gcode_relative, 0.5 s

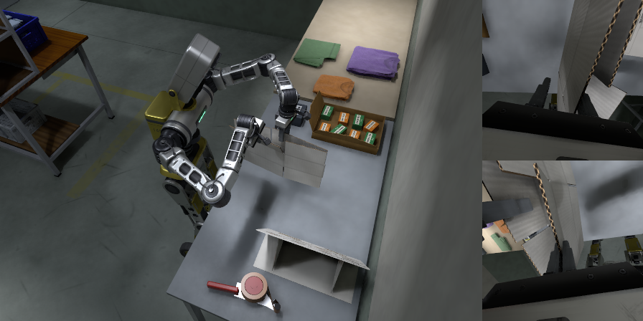R 367 6 349, 10 45 -88, -22 -86 -47, 3. L 465 63 349, -1 -4 -100, -24 -97 5, 46. Base. Camera 645 -933 1411, -23 59 -77, 95 32 -4

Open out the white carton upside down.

T1 G91 G1 X0.0 Y0.0 Z0.0 A0.0 B0.0 C0.0 S0.2
T2 G91 G1 X-1.0 Y-4.6 Z-7.0 A0.0 B0.0 C0.0 S0.0
